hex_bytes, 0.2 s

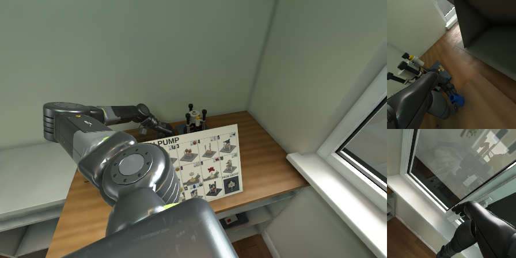R 498 175 -88, 0 100 0, 91 0 42, 96, tips 15 -12 123, 21 106 124, 4 106 125, -13 107 122, -28 104 102. L -140 594 572, 0 100 0, -99 0 -15, 20, tips 15 -29 124, 24 -63 126, 6 -63 126, -10 -41 66, -21 -39 60. Base. Head 65 41. Camera 1484, 0 65 76, 100 0 0

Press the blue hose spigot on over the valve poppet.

800800800800800800000800800800800800800800800800800800800800800800800800800800800800E418017DE80080082E80180082F800800800800800800800800800800800800
